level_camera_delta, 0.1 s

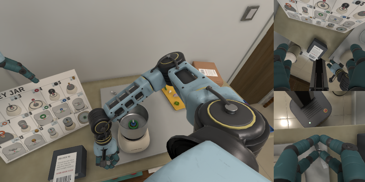R -112 595 165, 5 96 -29, -99 0 -17, 0, tips 19 -5 131, 19 7 131, -19 8 131, -19 -9 131. L -380 278 279, 0 100 0, 69 0 72, 112, tips 19 66 131, 19 -66 131, -19 -66 131, -19 66 131. Base. Head -46 46. Camera 658, 0 72 69, 100 0 0

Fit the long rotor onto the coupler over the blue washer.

R500494500500500500500t500503499i500497498m500494498r500506498 L500500500 B500500500
